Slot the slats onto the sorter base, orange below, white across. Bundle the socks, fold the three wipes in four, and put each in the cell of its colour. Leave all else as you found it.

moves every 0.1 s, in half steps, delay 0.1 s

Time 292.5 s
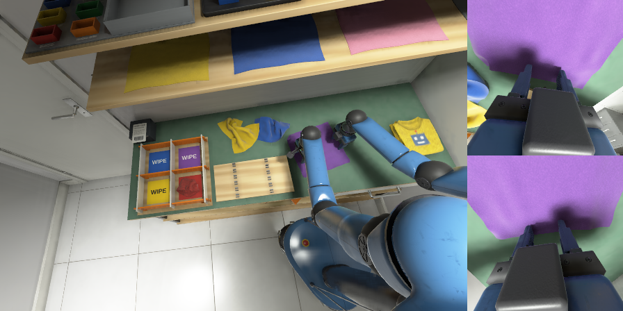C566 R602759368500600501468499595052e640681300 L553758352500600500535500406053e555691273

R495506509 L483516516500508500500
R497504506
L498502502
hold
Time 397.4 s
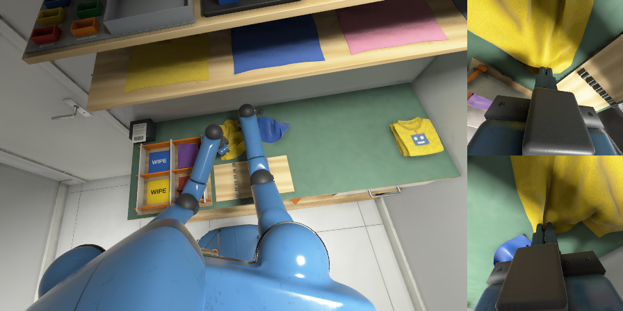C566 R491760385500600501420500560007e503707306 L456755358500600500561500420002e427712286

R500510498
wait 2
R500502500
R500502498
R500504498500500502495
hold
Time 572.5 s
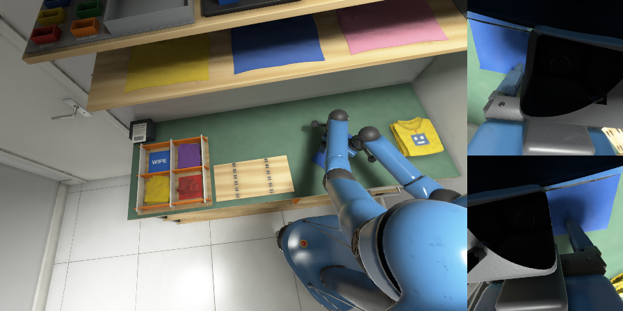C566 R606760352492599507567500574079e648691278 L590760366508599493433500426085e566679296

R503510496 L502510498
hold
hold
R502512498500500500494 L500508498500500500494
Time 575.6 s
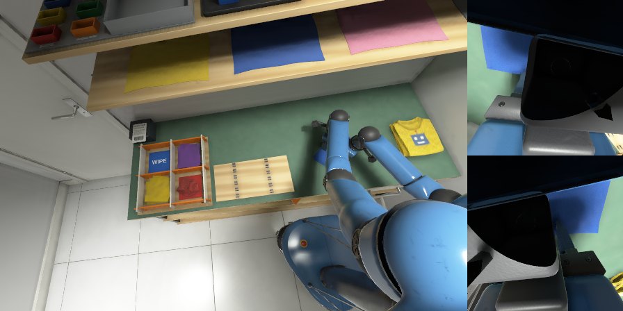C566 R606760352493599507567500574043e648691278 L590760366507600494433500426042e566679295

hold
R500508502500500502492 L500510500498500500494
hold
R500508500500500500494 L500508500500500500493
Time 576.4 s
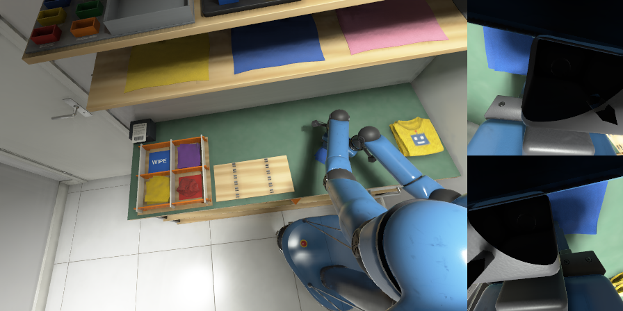C566 R606760352492599507567500574030e648691278 L590760366507600494433500426030e566679296

R500510500 L500508500
R500510500500500500493 L500508498500500500493
hold
R500510500500500500491 L500510500498500500491
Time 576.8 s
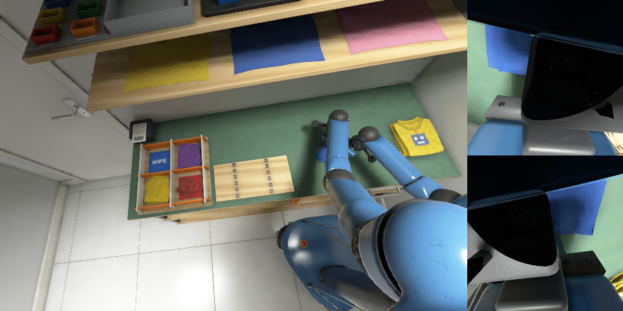C566 R606760352492599508567499574013e648691278 L590760366507600494433500426014e566679295

R500508500498500502491 L500510500498500500491
R502510500498500502494 L502510500500500500493
R502510500500500500494 L502510500500500500493
R502510500500500500495 L502510500500500500494
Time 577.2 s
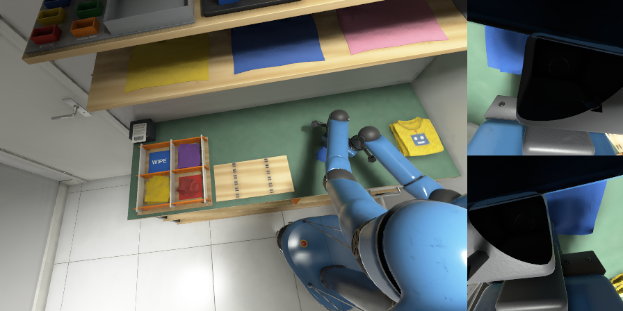C566 R606760352492599508567500574010e648691278 L590760366507600494433500425012e566679296

R502510500498500500495 L502510500498500500494
R502512500498500500495 L502510502498500498494
hold
L502510500500500500500
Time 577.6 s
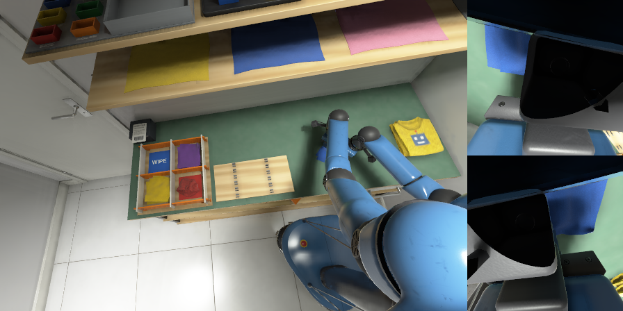C566 R606760352492599507567500574007e648691279 L590760366507600494433500425012e566679296

hold
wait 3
R502506500 L502504502
R502502500 L502500502
L502500502
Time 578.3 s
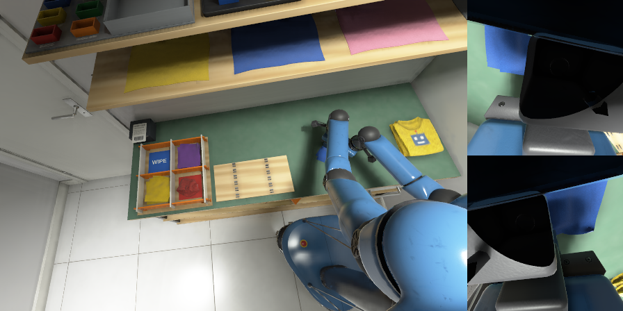C566 R606760352492599507567500574007e648692278 L590760366507600493433500426011e566679296

R502502500 L502500500
hold
hold
hold
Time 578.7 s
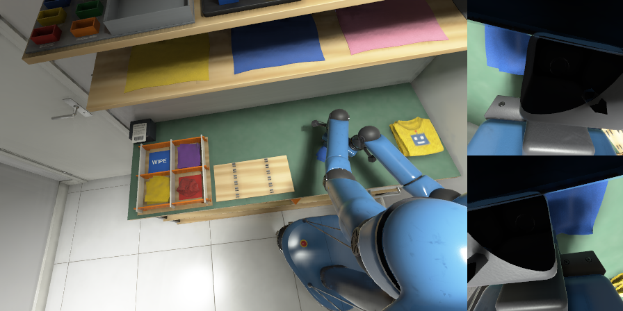C566 R606760352492599507567500574007e648691278 L590760366507600493433500425011e566679295

hold
hold
R500488500 L500488500
R500476500 L500474500
R500470500 L500470500
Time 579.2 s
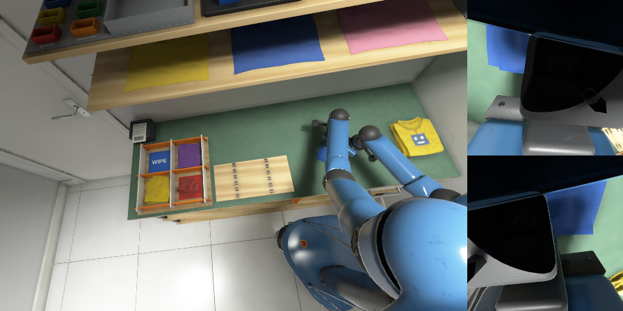C566 R606757352492599507567500574006e648692278 L590757366507600494433500425011e566680294

R500470500500500500490 L500472498
R500470500 L500470500
R500472500 L500472500
R500482500 L500484500
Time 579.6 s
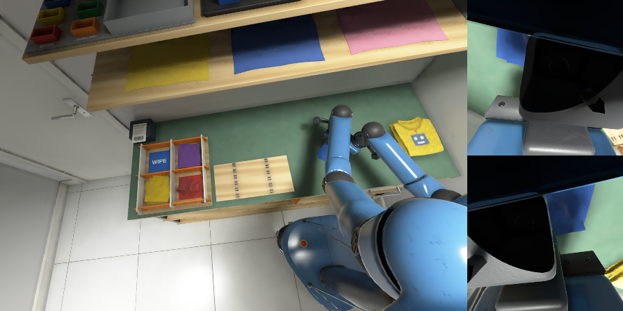C566 R606750352492599507567500574005e649692278 L590750366507600494433500425011e565681293

hold
hold
L500498500
L500498500
hold
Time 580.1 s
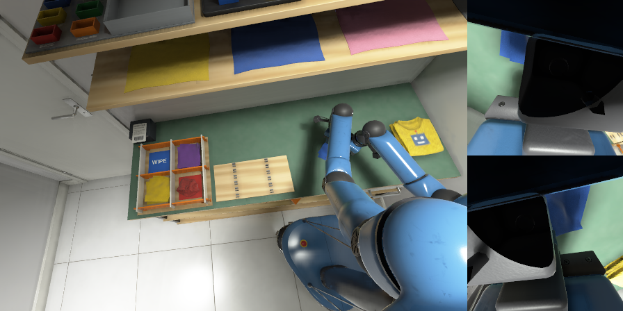C566 R606750352492599507567500574005e649692278 L590750366507600493433500425011e565681293

hold
R500490498502498498500 L500490498502498498500
R500480498502494498500 L498480498502496498500
R500468498502492498500 L497468493502492498500
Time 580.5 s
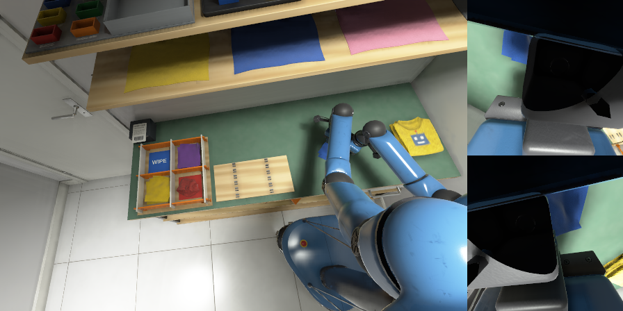C566 R606748352493599508566499575005e649692277 L590748366508600495434501425011e565682292

R502458498503490496500 L497460491503490496500
R503452496505486495500 L495454491505486495500
R500450498509482493500 L494452487507482493500
R500454498511478494500 L492454485509480493500
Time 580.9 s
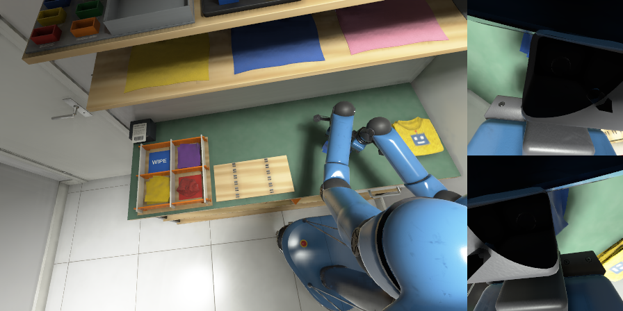C566 R606736352495599513556492583005e649692276 L589736363513599501445508417011e562685286

R500460500511476492500 L492460485511478494500
R498462500513476492500 L492464485513476494500
R498462500513476494500 L491464482513474494500
R498464498513474494500 L491464480513474494500
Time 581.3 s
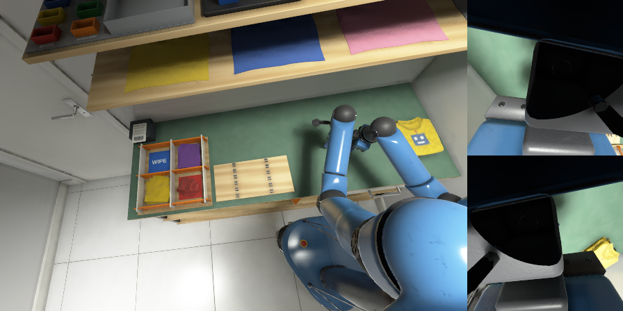C566 R606729352497598521541482590005e649692274 L587729360516598513460518410011e560689277

R496466497513474494500 L491466480513476494500
R496468497513476494500 L489468480513476494500
R494470497515476496500 L489470480513476496500
R493472495514474498500 L489472478514476498500
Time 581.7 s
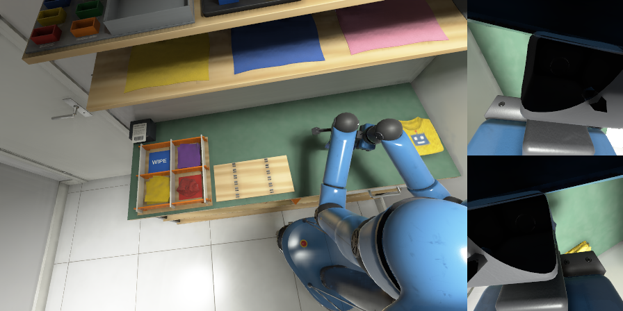C566 R605721351496595530522471593005e650693271 L585721356516595526478529407011e557692267

R493474495514474498500 L489474476514474498500
R493474495514474498500 L489474476514474500500
R491474495514474500500 L489474476512476500500
R491476495512478500500 L489478478512478498500
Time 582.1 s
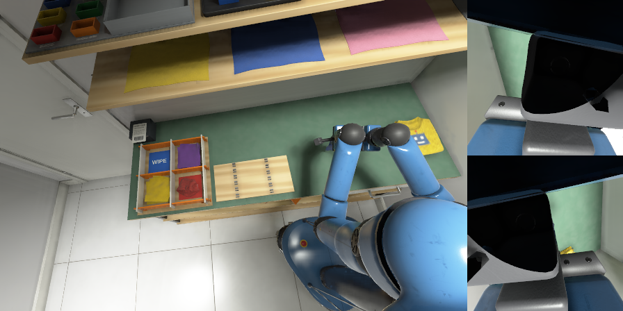C566 R603715350489591540501460592005e652694268 L582715350510591540499540408011e556694257

R493480495510482498500 L491482482510480500500
R495486495508486499500 L492486487508486499500
R498490498506490501500 L495488491506490499500
R500494500502494500500 L497494493502494500500
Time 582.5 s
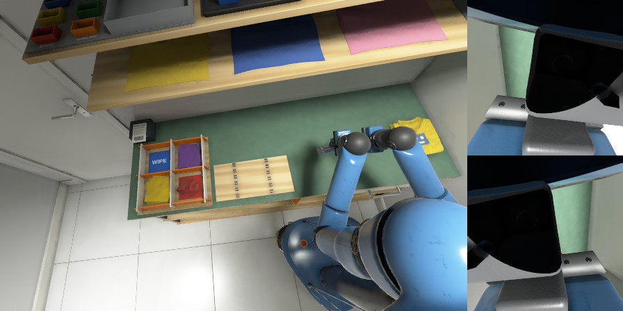C566 R602712349485589544492455589005e654694265 L581712347507588546508546411011e554695252

hold
R502500500500500498500
hold
hold
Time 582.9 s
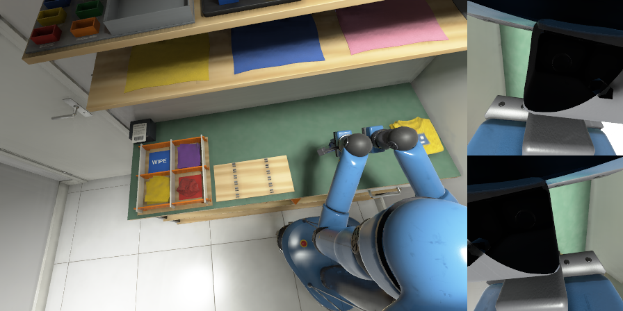C566 R602712349486589544492455589005e654694265 L581712347506589546509545411011e554695252

L500500500
hold
hold
hold
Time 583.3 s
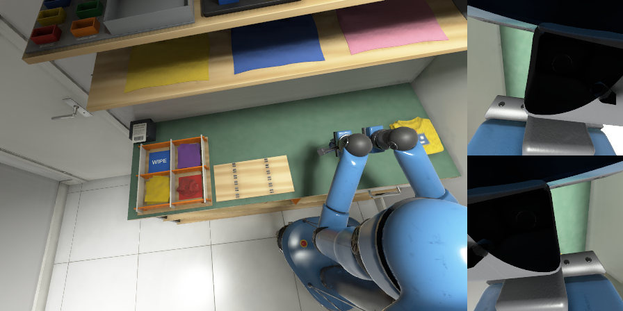C566 R602712349486589544492455589005e654694265 L581712347506589546508545411011e554695252

hold
hold
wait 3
B500501500
B500504500
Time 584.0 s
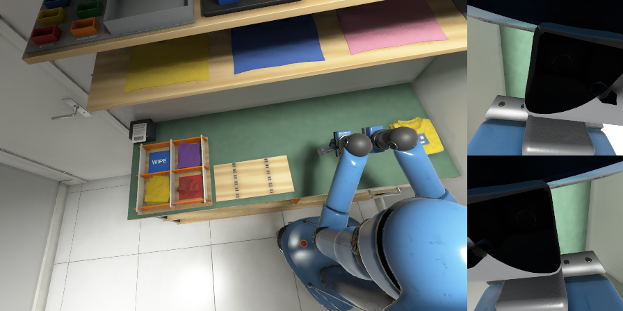C566 R602712349486589544492455589005e653694265 L581712347506589546508545411011e554695252

B500508500
B500512500
B500516500
B500520500
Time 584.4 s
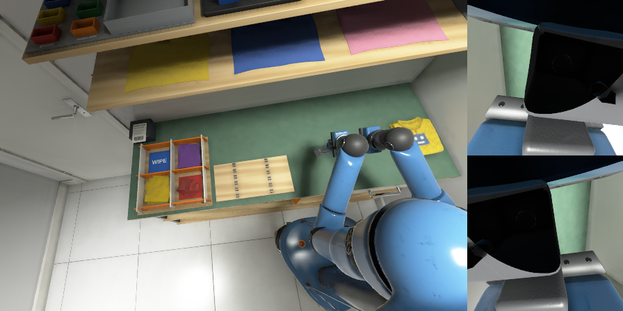C566 R597712348486589544492455589005e649694265 L576712346506589546508545411011e549695251

B500523500
B500526499
B500530499
B500534500
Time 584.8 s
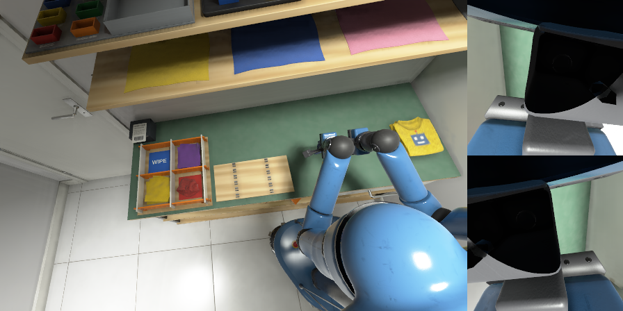C566 R584712347486589544492455589005e637694264 L563712345506589546508545411011e538695250

B500537500
B500540499
B500543499
B500546500
